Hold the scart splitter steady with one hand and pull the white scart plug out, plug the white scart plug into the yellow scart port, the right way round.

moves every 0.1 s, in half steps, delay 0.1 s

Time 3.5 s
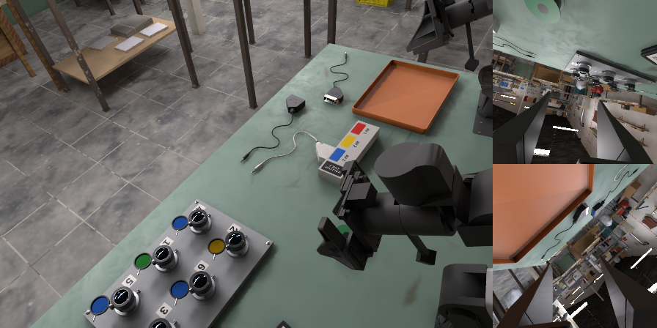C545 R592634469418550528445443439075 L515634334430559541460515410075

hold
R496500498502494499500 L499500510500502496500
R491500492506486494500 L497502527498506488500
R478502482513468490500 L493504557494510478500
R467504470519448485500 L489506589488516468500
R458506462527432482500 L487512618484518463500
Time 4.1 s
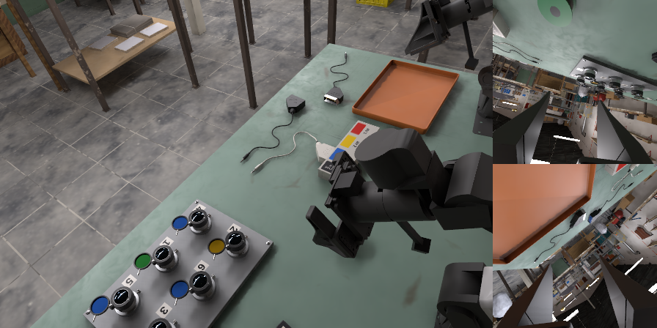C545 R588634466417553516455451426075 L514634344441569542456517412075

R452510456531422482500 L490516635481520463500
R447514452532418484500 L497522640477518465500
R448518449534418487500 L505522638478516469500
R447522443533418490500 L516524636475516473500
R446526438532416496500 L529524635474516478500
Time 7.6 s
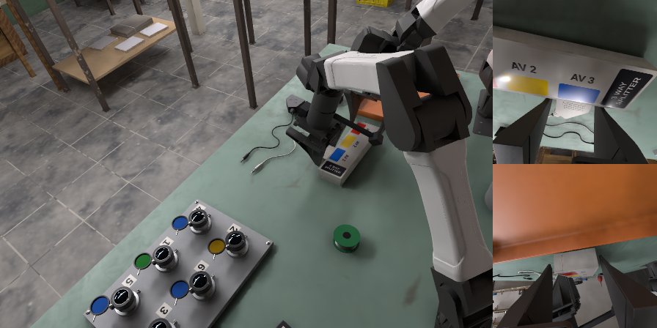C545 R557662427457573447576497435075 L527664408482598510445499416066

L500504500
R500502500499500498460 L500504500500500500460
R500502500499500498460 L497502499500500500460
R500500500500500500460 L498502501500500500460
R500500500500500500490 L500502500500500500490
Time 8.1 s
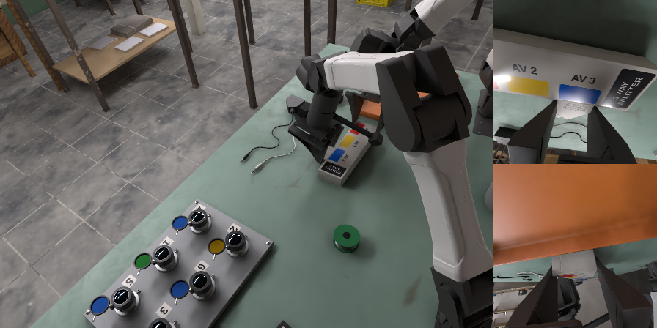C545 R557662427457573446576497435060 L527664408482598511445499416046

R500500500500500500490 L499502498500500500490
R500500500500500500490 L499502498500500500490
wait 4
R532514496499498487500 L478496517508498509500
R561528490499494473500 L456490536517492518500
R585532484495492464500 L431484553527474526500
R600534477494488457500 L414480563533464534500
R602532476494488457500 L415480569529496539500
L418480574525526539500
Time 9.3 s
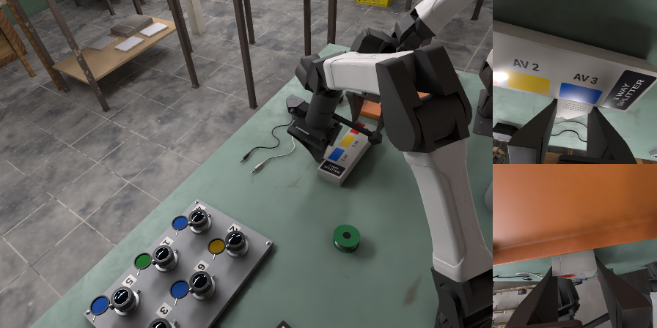C545 R558663426459574446577495436060 L525664409480597512449500414046

R598530478492490458500 L413478570528500537500
L410478561532462535500
L414480563530482536500
L419480567525520539500
L415478565526500538500
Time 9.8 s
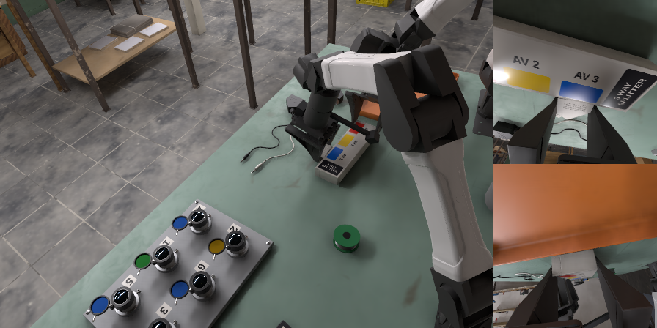C545 R558663426459574447575495434060 L524664410480597514444501417046

R595528480493486460500 L413480557530460532500
R568526498502494471500 L429484545525468527500
R541524516509504479500 L452488537516502523500
R534526520512506481500 L479494524506518515500
R536526519 L491496512502512508500
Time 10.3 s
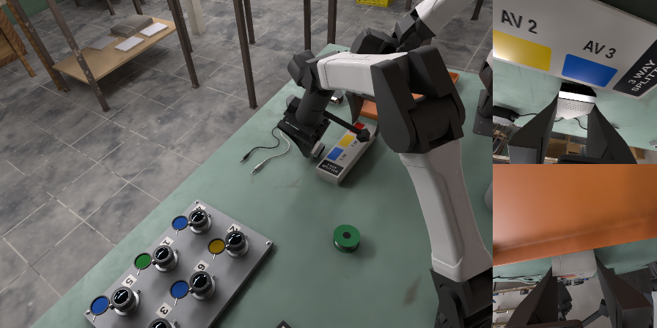C545 R557663427457574447575496433060 L518662414473595518449502414046

hold
R538526515
hold
hold
hold
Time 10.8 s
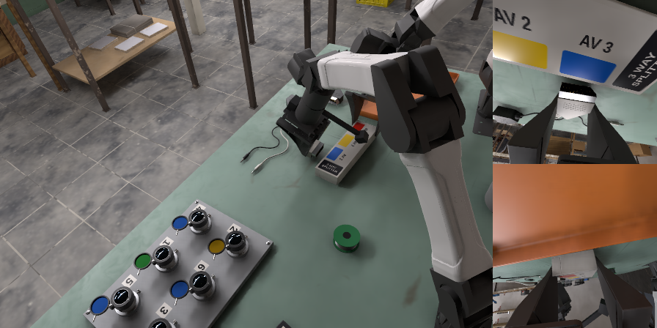C545 R557663427457574447574496433060 L518662414472594519447502415046

L508502518501504502500
L523504535498510501500
L540506546496516498500
L550508547494518497500
L549508537495514496500
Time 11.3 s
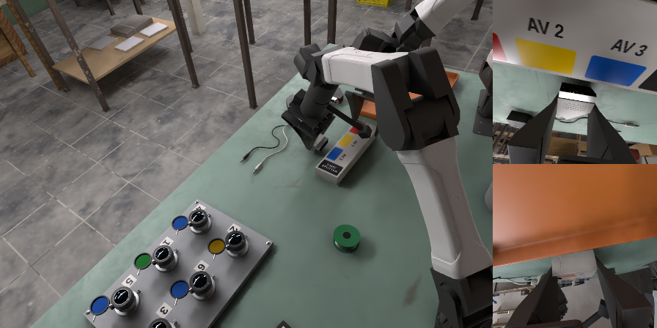C545 R557663427457574447575496433060 L524663422475595520440501420046

L538504522496510498500
L525502511
hold
hold
hold
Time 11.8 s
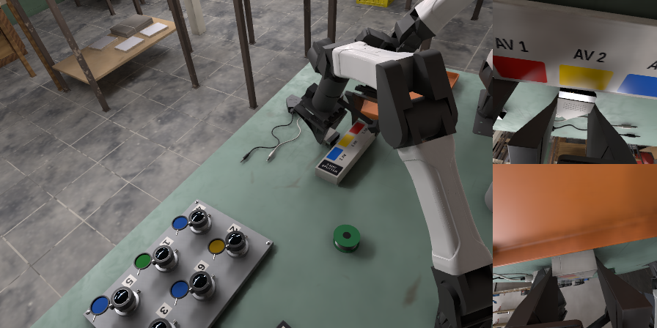C545 R557663427457574447574496433060 L529664425477595519437500423046

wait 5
L510504490
L520506479501502502500
L520504479
L516498488
L514496497
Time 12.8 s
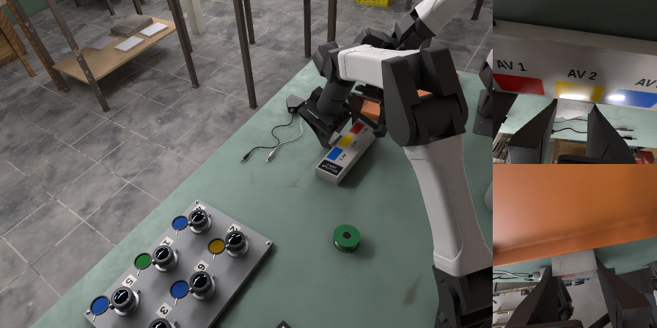C545 R557663427457574447574496433060 L532665422476595520436500423046

L517494502496500498500
L520492502494500494500
R537528516 L521492500492498491500
L518496492490496487500
L519502485487492482500
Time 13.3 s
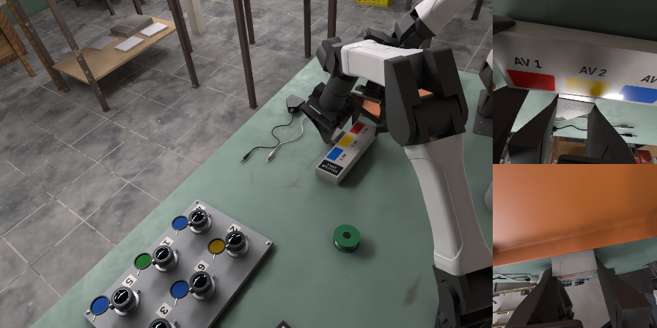C545 R557663427457574447575496434060 L534663423477596518438499422046

L520506475484492479500
L523508468483492478500
L525508463484498479500
L526510460484502484500
L527508462
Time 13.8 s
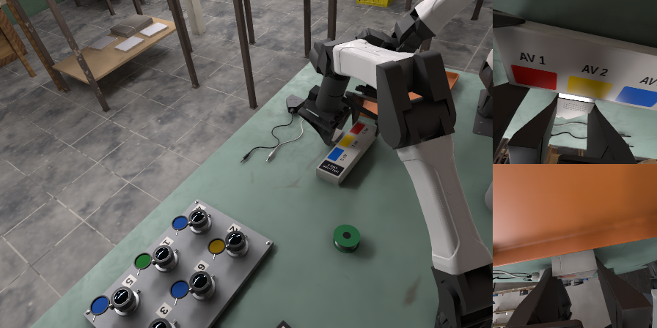C545 R557663427458573447575495434060 L535664422484598512442501419046

hold
hold
L503498477493504500500
L488496486501506511500
L489498488504508516500
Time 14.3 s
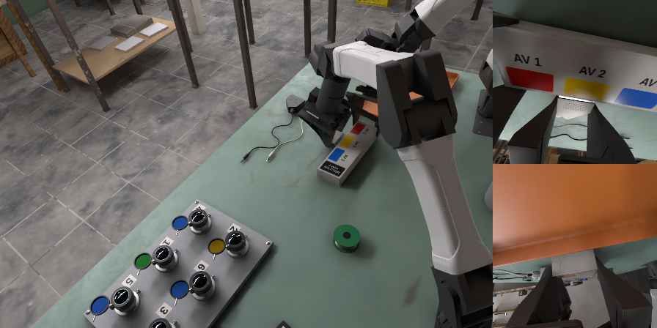C545 R557663427458573447575495434060 L534664421482598513441500419046

L499500489505510513500
L507500489504508507500
L513502486
L518498487
L523496492493502495500
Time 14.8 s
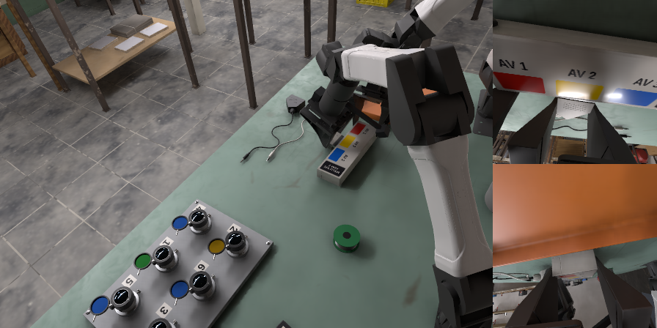C545 R557663427458573447575495434060 L533664421474594520438499422046

L527494494491502492500
L526496492490500490500
L526498490488496484500
L528500484487492477500
L531502478485490474500
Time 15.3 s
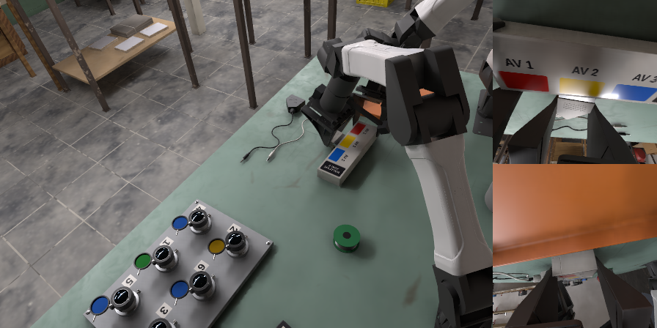C545 R557663426458573446576495435060 L534663421475596514439495421046

L534504471484490472500
L535504468485492474500
L537506465487496477500
L537504465
hold
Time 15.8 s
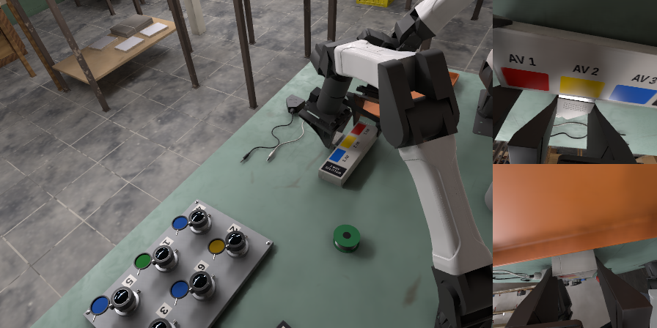C545 R558663426459573446576495435060 L535663419481598511441498419046

hold
hold
R501522550524518493500 L559502446479500475500
R470514577537526504500 L585500424469498467500
R444504599547534517500 L607496402458500455500
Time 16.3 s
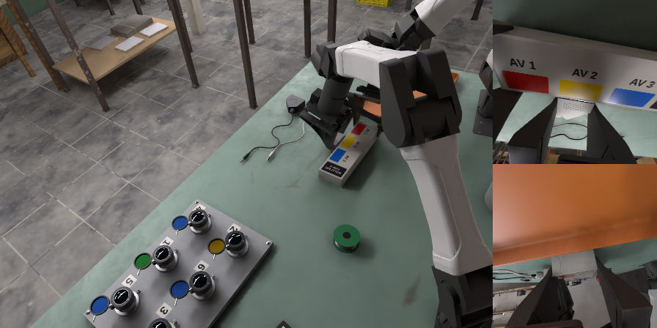C545 R557663427458573446576496435060 L536664418482598510442498419046

R421494616553540528500 L627490384448500445500
R418492618554540529500 L629486378447492443500
L624484378446484446500
R419492616554538529500
L625486385447494443500
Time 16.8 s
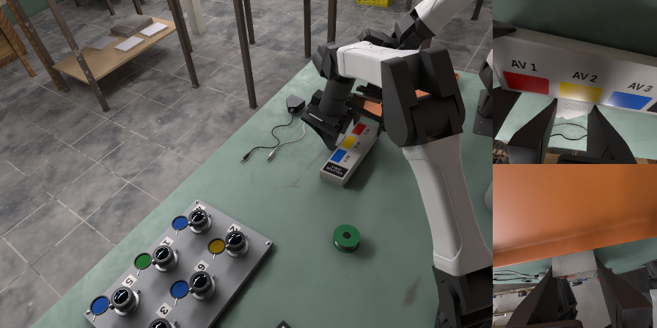C545 R557663428457574448574496433060 L537664417481598508447496415046

L626486389452514440500
L626486394454528439500
L623486393454526439500
L620486392452514440500
L620486388451498443500
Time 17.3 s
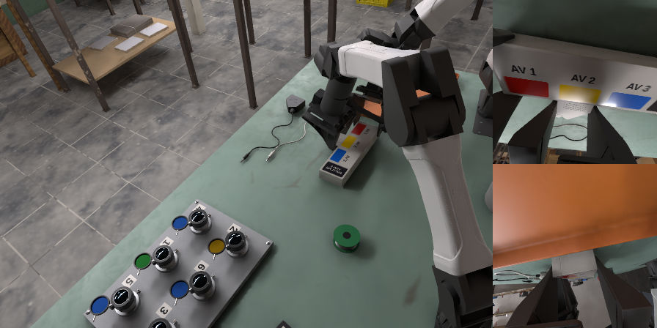C545 R557663428457574448574495433060 L537664417483598508441496419046

L618484384449486444500
L620486388449496444500
L622486391452512440500
hold
L619484390451506443500
L618486389451504443500
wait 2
R444504592545528518500 L594492414463504455500
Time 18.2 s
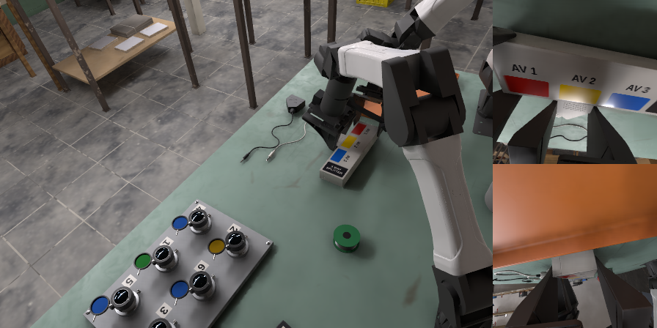C545 R558663426459573445576494435060 L535664418480598511445498416046

R471516570536520507500 L565498440474504467500
R495522547527512499500 L537500465485502478500
R515524526517506490500 L512502489497502490500
R532524507509502483500 L489500509505500501500
R547524494501498478500 L470498524512498509500
R550524495500498477500 L472498528513498511500
R547524498
L475498526510500510500
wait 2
R517512502502500492500 L493500508504502502500
R494500506504502502515 L509502495498502497511
R492500507504502502500 L510502494497502495500
R494500506504502502500 L509502495
hold
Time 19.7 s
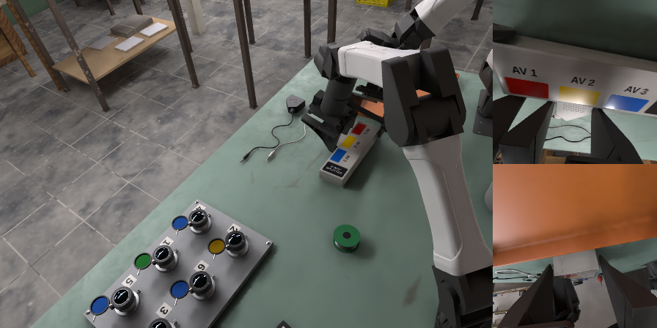C545 R557662426457573446576496435075 L536664417483598509444498417057

R499498503 L500498500
R504488507 L503488498
R509474516 L506470494
R518450524 L503440485
R526426533 L500416472500502500518
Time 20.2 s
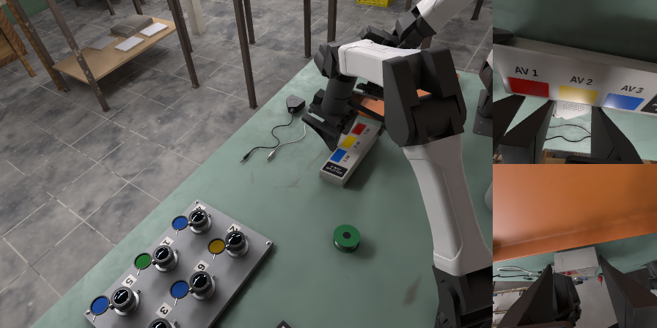C545 R557660428457573447575496434075 L537662417483598509444498417057

R531410538 L494406457
R533408538 L488412447
R529424530 L484430452
R521444520 L487452461
R510468510 L492476477
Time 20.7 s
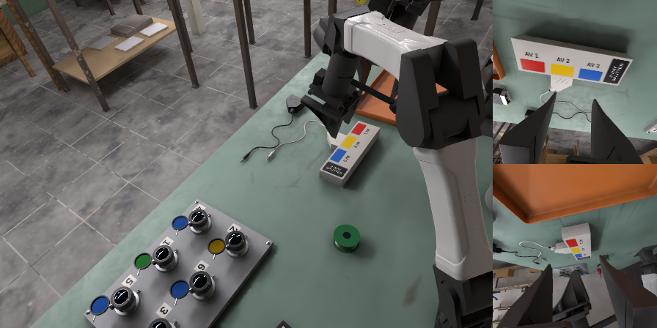C545 R564641436457573447575497434075 L534641407483598510444498417071

L496490489
hold
hold
hold
hold
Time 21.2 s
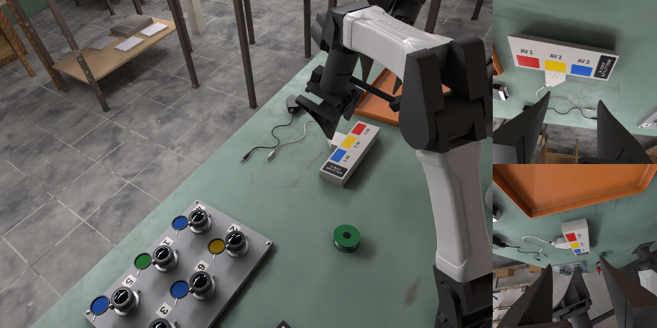C545 R565638437457573447575496434075 L533640405482598509444498417075

hold
hold
hold
hold
hold
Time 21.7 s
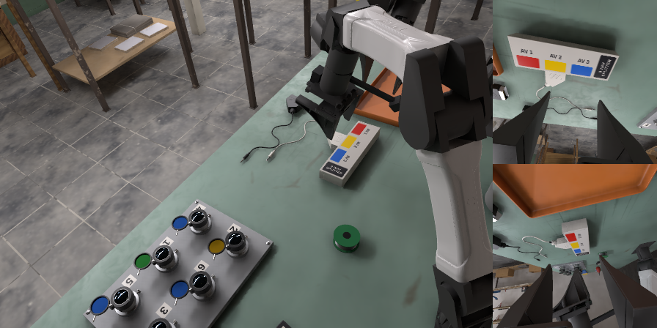C545 R565638437457573447575496434075 L533640405482598509444498417075

hold
hold
hold
hold
hold
hold
hold
hold
R502498499
hold
R501498497498498501500
hold
hold
R500500500
done
